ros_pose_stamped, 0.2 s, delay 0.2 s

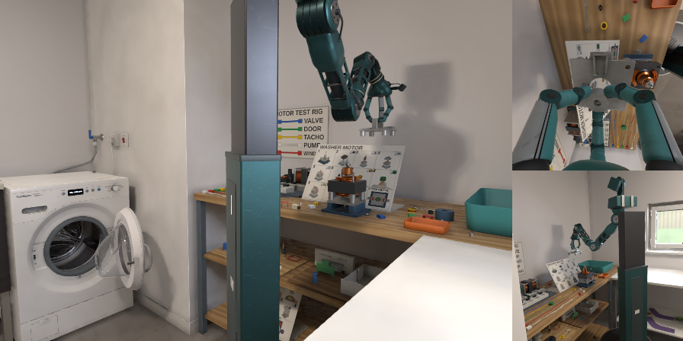R 500 287 375, 11 7 -99, -99 -5 -11, 30, tips 0 -19 151, 18 10 150, -26 15 153. Base. Camera -331 -888 296, 25 96 -10, 97 -25 0
pose: {position: {x: 0.5005, y: 0.2865, z: 0.3752}, orientation: {x: -0.723, y: 0.688, z: -0.014, w: 0.065}}
gripper: {position: 0.0300}
thumb: {thumb_x: 0.0000, thumb_y: -0.0194, thumb_z: 0.1507}
index: {index_x: 0.0175, index_y: 0.0101, index_z: 0.1500}
middle: {middle_x: -0.0262, middle_y: 0.0151, middle_z: 0.1526}
base: {forward: 0.0000, left: 0.0000, turn_left: 0.000}

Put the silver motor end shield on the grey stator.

pose: {position: {x: 0.3900, y: 0.2645, z: 0.3369}, orientation: {x: -0.724, y: 0.686, z: -0.006, w: 0.072}}
gripper: {position: 0.0149}
thumb: {thumb_x: -0.0020, thumb_y: -0.0018, thumb_z: 0.1410}
index: {index_x: -0.0069, index_y: 0.0109, index_z: 0.1392}
middle: {middle_x: 0.0107, middle_y: -0.0098, middle_z: 0.1258}
